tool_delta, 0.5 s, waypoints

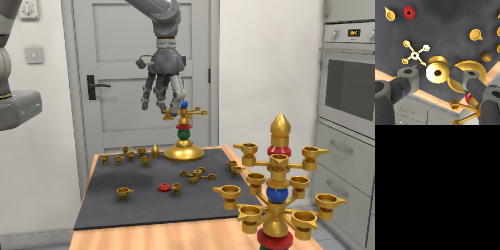R -62 213 1045, 0 100 0, -59 0 81, 30, tips 0 -27 176, 30 95 176, 0 26 178, -30 95 176. Base. Camera 438, 0 25 97, 100 2 0

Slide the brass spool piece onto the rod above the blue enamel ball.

R382597386499500493485t500509497i500500500m500485495r500500500 B500500500
